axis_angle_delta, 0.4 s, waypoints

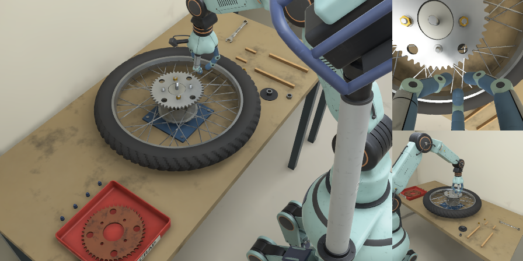R 518 -33 187, 6 -5 -100, 33 -94 7, 20, tips 0 -18 146, 16 9 147, -15 9 146. Base. Camera -168 777 1083, 44 -49 -75, -76 -66 -1

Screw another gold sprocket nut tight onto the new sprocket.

position: 0.1 -11.0 0.0; rotation: -0.04 0.07 1.00 42.5; gripper: 2.0; thumb: 0.0 0.0 0.0; index: 0.0 0.0 0.0; middle: 0.0 0.0 0.0
base: 0.0 0.0 0.0
